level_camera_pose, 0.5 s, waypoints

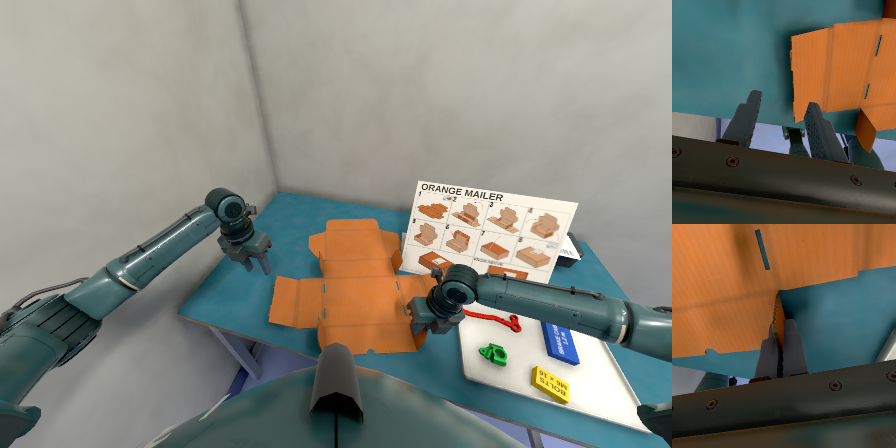R 213 590 249, -16 99 0, 99 16 4, 2. L -209 489 368, 10 99 -3, 96 -11 -26, 45. Base. Head 0 42. Camera 630, 0 67 74, 100 0 0
R553647312484599500599516504002 L448622342510599497596489474045 B500500500 E500500

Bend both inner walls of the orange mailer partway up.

R528647301484599502597516484000 L434628346512599497596488474045 E501500
